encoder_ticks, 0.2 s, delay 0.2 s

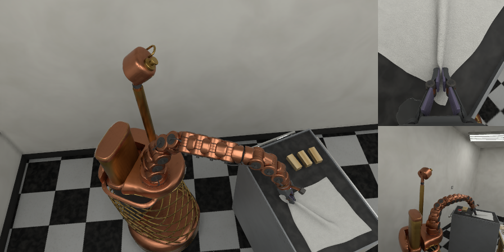R joints -43 17 22 10 -39 18 -155, 803 97 992, 49 -9 -87, -18 -98 0, 5. Torso joints 577. Camera 639 -635 2572, -27 50 -82, 92 39 -6
1557,2238,2299,2158,1605,2258,286,5,577

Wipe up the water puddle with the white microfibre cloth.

1584,2190,2289,2219,1519,2250,338,4,577
